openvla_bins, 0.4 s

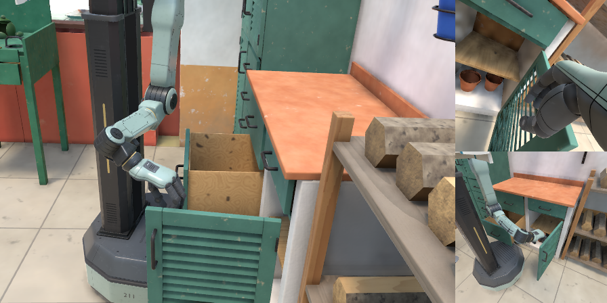R -176 159 1280, 18 87 45, 94 -2 -34, 28, tips 19 33 149, 27 79 150, 5 80 150, -16 80 145. Camera 1364, 6 -89 -44

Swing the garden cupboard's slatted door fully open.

123 149 85 124 130 136 61 128 128 128 128 128 128 128 128 128 128 128 128
